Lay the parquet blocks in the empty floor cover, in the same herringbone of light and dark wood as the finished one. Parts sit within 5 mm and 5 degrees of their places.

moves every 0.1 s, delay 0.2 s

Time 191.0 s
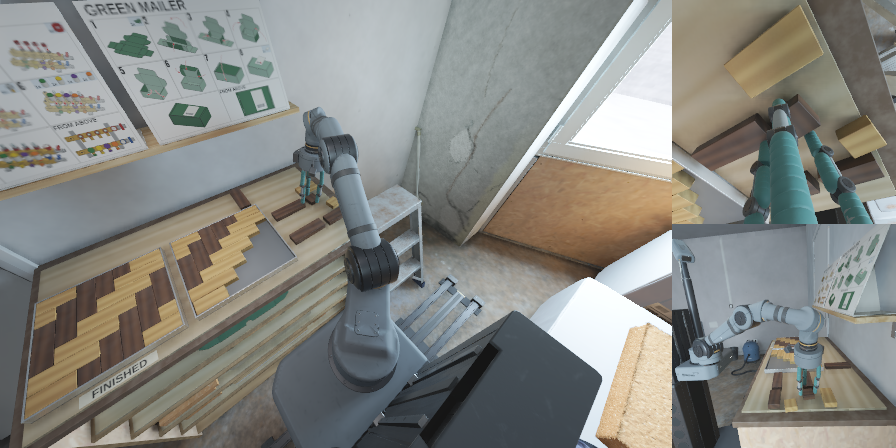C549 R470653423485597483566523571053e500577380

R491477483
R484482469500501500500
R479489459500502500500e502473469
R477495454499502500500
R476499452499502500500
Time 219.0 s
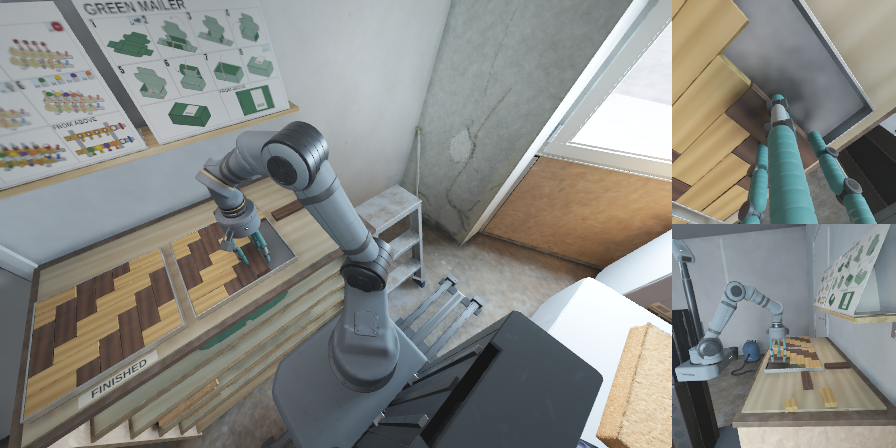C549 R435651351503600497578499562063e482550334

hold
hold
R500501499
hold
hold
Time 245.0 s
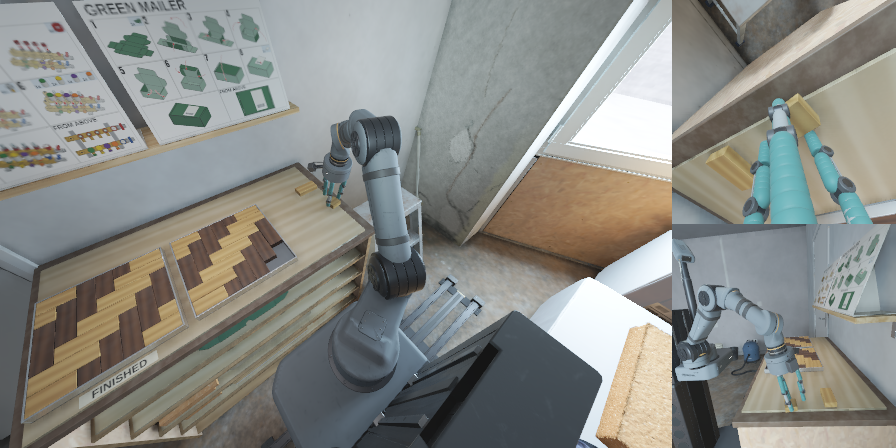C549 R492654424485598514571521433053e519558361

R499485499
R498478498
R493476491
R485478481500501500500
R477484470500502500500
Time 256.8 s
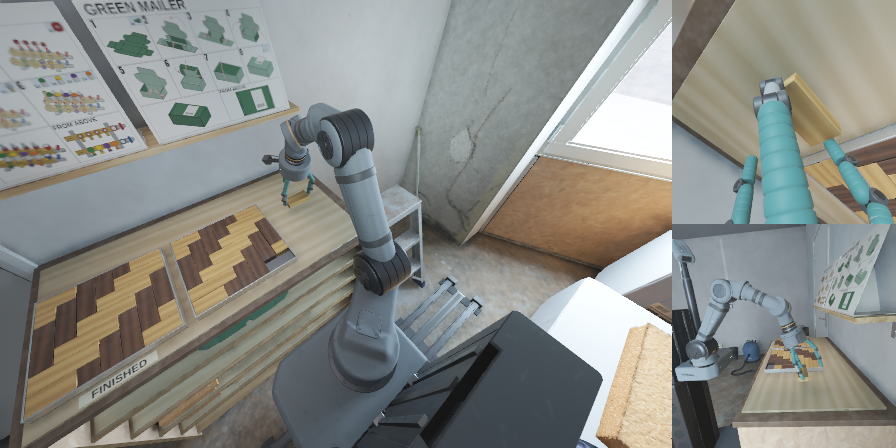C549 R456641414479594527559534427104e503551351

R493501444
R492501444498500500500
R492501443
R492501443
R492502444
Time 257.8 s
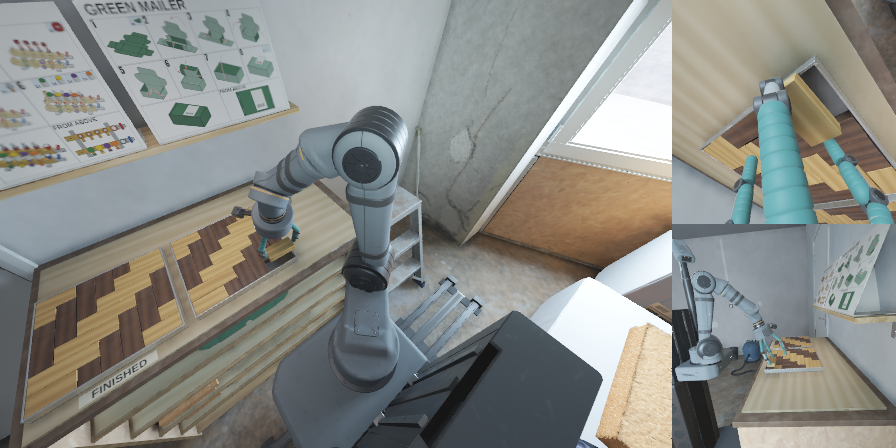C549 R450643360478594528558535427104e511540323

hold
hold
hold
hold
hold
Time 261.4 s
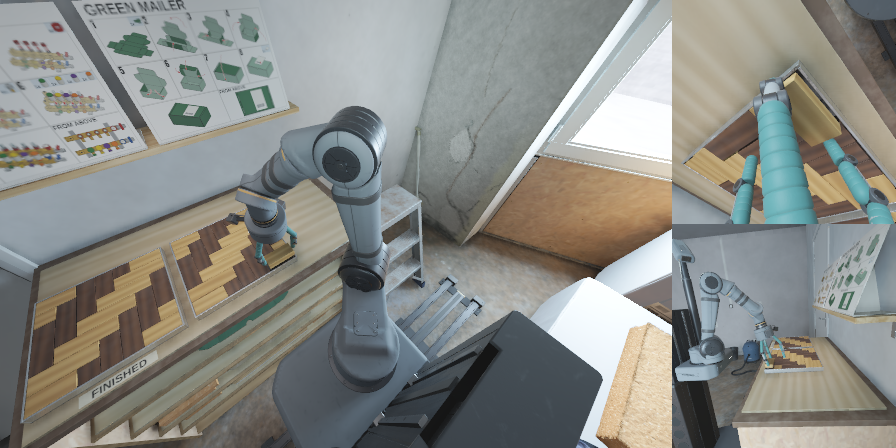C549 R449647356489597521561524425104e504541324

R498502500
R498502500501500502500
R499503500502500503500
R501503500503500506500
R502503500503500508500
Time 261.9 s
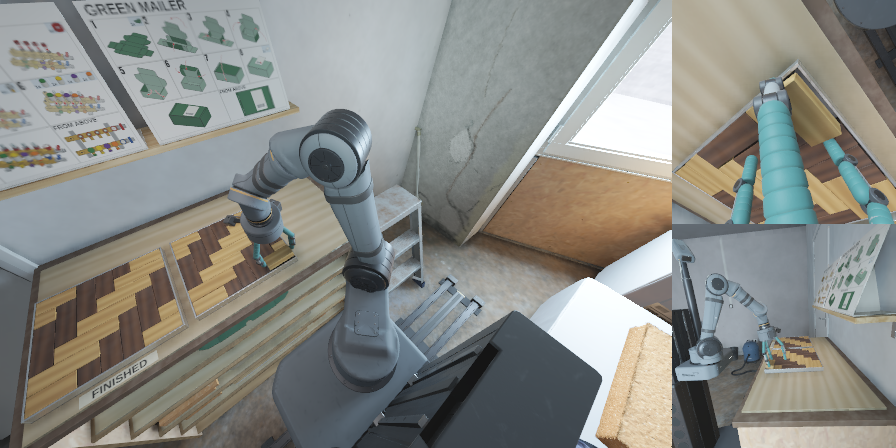C549 R448649356492598520562521424104e499542326

R503504500503500507500
R502505500502500505510
R501503499501500503509
hold
hold
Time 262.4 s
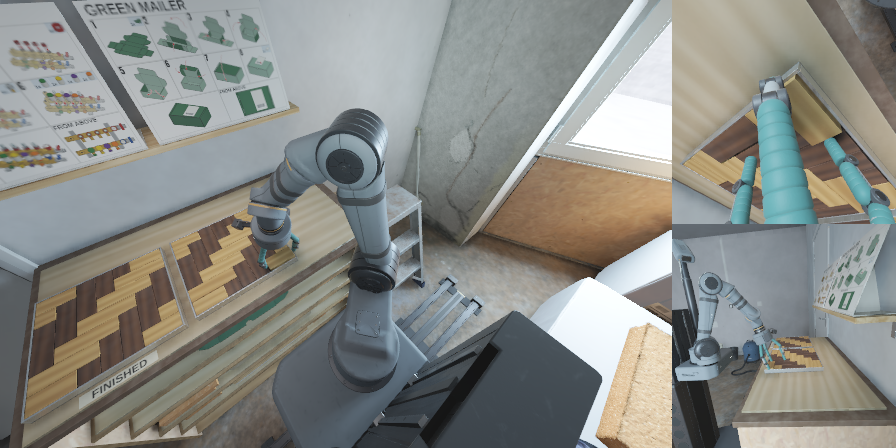C549 R449651356481595526559532426107e505542324

hold
hold
R500495500
R500489500500500500515
R500482500
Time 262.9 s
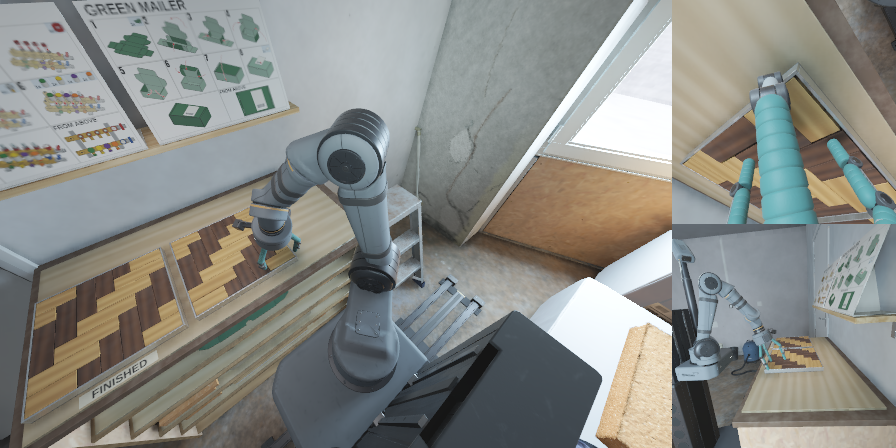C549 R449651355480595526559532426113e506541324

R500476501
R498469501
R496463500499501499500
R492459501497501497500
R487458501494500495500
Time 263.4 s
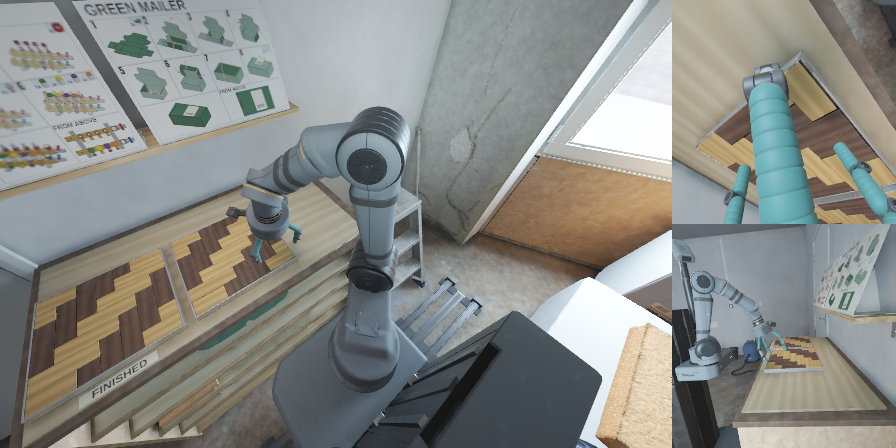C549 R449638356480595525559532426128e512540322

R479468502491500493500
R473480502489500491500
R470494503489500491500
R472502503490500492500
R478505502492500493500
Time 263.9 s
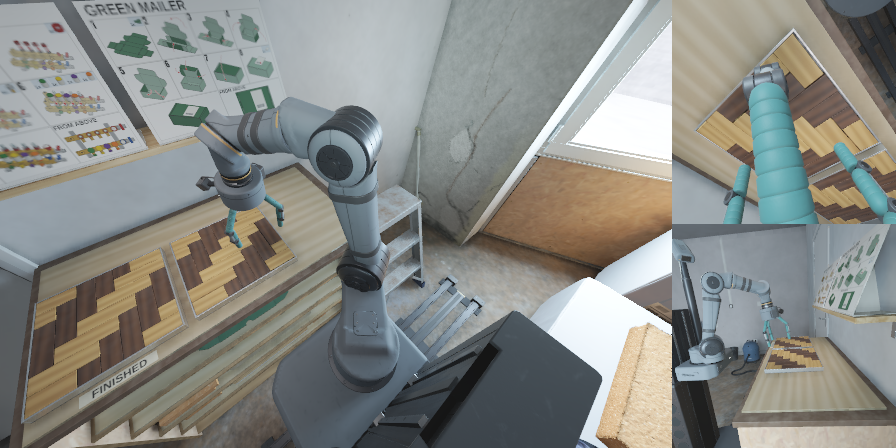C549 R439621356491599511561514422128e503541325

R484504502495500495500
R492502501498500498500
hold
R501500500
hold
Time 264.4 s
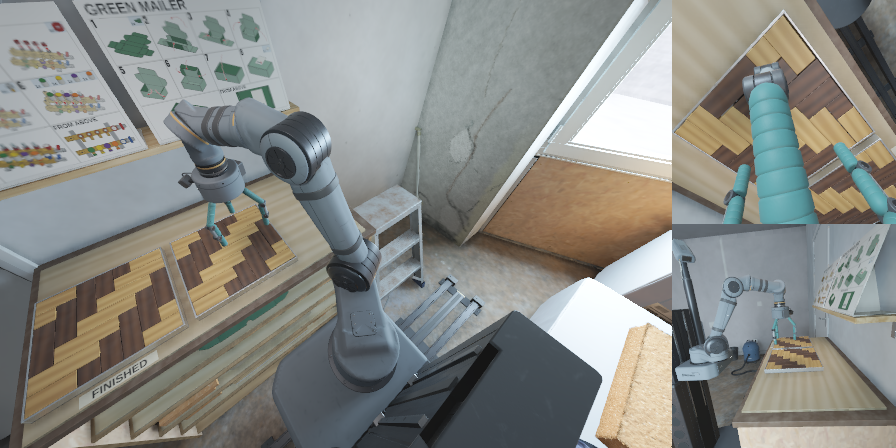C549 R430623357500600500562500422128e484546332

hold
hold
hold
hold
hold
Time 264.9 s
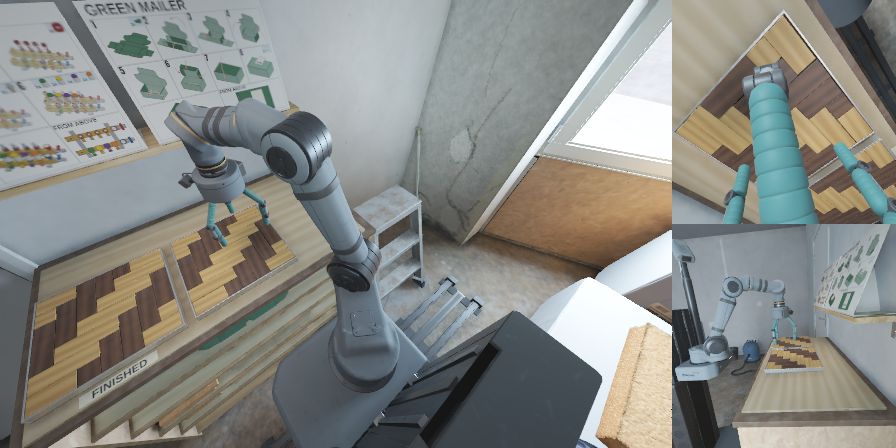C549 R430623357500600500562500422128e484546332

hold
hold
hold
hold
hold
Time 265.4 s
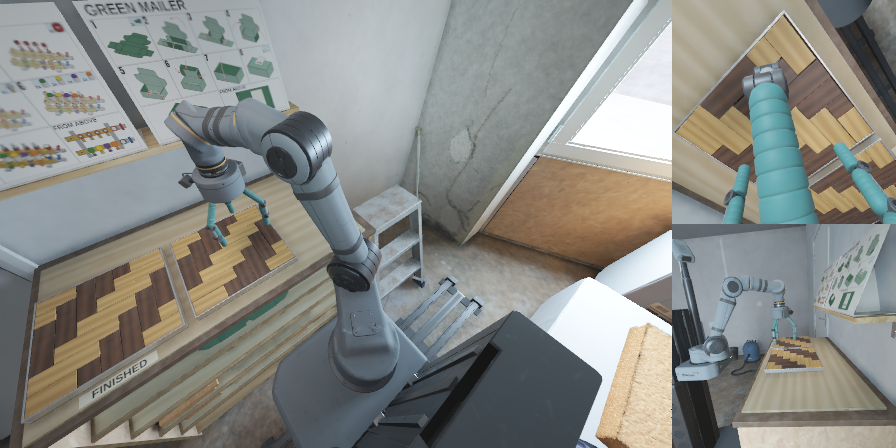C549 R430623357500600500562500422128e484546332

done
